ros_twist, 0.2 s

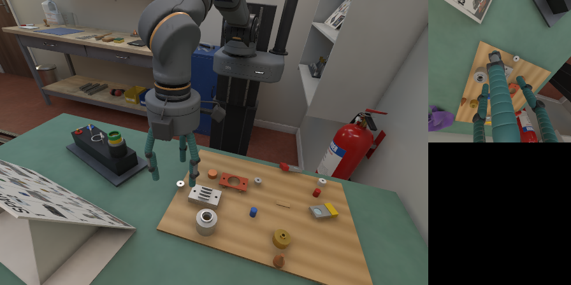R 688 -27 154, -1 0 -100, -40 -92 0, 85. Base. Camera 1008 124 507, -78 -16 -60, -26 96 8

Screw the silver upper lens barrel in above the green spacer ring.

twist: {linear: {x: 0.068, y: 0.185, z: -0.093}, angular: {x: 0.01, y: -0.01, z: 0.69}}
gripper: {position: 0.085}
cmd_vel: {linear: {x: 0.000, y: 0.000}, angular: {z: 0.00}}
